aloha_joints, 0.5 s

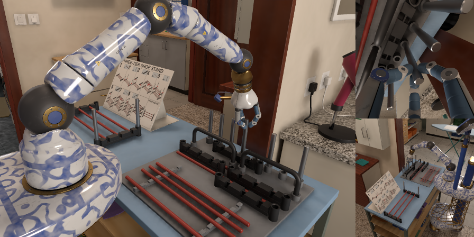R joints 3 49 -13 74 18 42 -22, 695 -105 957, 30 -1 -95, 95 1 30, 10, tips 0 -12 146, 13 7 146, -12 6 146. Torso joints 579. Base. Camera -108 -603 1366, 62 67 -40, 74 -67 2
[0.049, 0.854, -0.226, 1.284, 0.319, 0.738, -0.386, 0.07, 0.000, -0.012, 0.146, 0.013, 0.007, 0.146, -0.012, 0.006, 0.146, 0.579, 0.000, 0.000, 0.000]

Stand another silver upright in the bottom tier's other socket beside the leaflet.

[0.021, 0.730, -0.252, 1.275, 0.282, 0.867, -0.342, 0.00, 0.000, 0.002, 0.138, -0.007, -0.004, 0.133, 0.008, -0.004, 0.133, 0.579, 0.000, 0.000, 0.000]
